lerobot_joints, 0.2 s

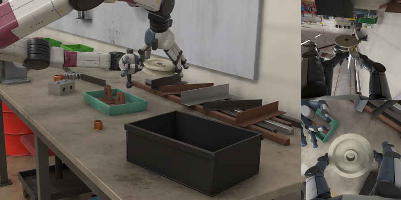R joints 131 27 45 72 -36 -54 71, 697 -162 221, 26 38 -89, 67 -73 -12, 102, tips 0 -61 145, 23 82 144, 0 59 147, -23 77 145. L joints 78 7 122 25 151 76 -5, 718 -26 194, -1 -100 6, 100 -1 -1, 11, tips 0 18 143, 23 -89 140, 0 -11 146, -23 -82 144. Torso joints 202. Camera -52 -1378 470, 49 84 -25, 86 -50 1
{"right_j1.pos": 130.7, "right_j2.pos": 27.0, "right_j3.pos": 45.2, "right_j4.pos": 71.8, "right_j5.pos": -36.1, "right_j6.pos": -53.7, "right_j7.pos": 70.8, "right_grip.pos": 81, "right_thumb_x.pos": 0.0, "right_thumb_y.pos": -61.3, "right_thumb_z.pos": 145.2, "right_index_x.pos": 23.0, "right_index_y.pos": 82.2, "right_index_z.pos": 143.6, "right_middle_x.pos": 0.0, "right_middle_y.pos": 58.8, "right_middle_z.pos": 147.0, "right_ring_x.pos": -23.0, "right_ring_y.pos": 77.2, "right_ring_z.pos": 144.7, "left_j1.pos": 77.6, "left_j2.pos": 7.4, "left_j3.pos": 121.8, "left_j4.pos": 25.4, "left_j5.pos": 151.1, "left_j6.pos": 76.5, "left_j7.pos": -5.3, "left_grip.pos": 8, "left_thumb_x.pos": 0.0, "left_thumb_y.pos": 17.5, "left_thumb_z.pos": 143.3, "left_index_x.pos": 23.0, "left_index_y.pos": -89.0, "left_index_z.pos": 140.0, "left_middle_x.pos": 0.0, "left_middle_y.pos": -10.7, "left_middle_z.pos": 145.5, "left_ring_x.pos": -23.0, "left_ring_y.pos": -81.7, "left_ring_z.pos": 144.0, "t1.pos": 202.5}

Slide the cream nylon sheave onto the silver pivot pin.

{"right_j1.pos": 136.5, "right_j2.pos": 27.9, "right_j3.pos": 45.9, "right_j4.pos": 76.8, "right_j5.pos": -35.0, "right_j6.pos": -54.3, "right_j7.pos": 76.9, "right_grip.pos": 70, "right_thumb_x.pos": 0.0, "right_thumb_y.pos": -31.2, "right_thumb_z.pos": 145.4, "right_index_x.pos": 23.0, "right_index_y.pos": 81.7, "right_index_z.pos": 143.8, "right_middle_x.pos": 0.0, "right_middle_y.pos": 12.0, "right_middle_z.pos": 142.0, "right_ring_x.pos": -23.0, "right_ring_y.pos": 77.1, "right_ring_z.pos": 144.7, "left_j1.pos": 77.5, "left_j2.pos": 7.9, "left_j3.pos": 121.8, "left_j4.pos": 26.7, "left_j5.pos": 151.1, "left_j6.pos": 75.8, "left_j7.pos": -5.0, "left_grip.pos": 0, "left_thumb_x.pos": 0.0, "left_thumb_y.pos": -2.8, "left_thumb_z.pos": 134.1, "left_index_x.pos": 23.0, "left_index_y.pos": -89.6, "left_index_z.pos": 140.1, "left_middle_x.pos": 0.0, "left_middle_y.pos": 25.3, "left_middle_z.pos": 121.6, "left_ring_x.pos": -23.0, "left_ring_y.pos": -81.4, "left_ring_z.pos": 144.2, "t1.pos": 201.5}
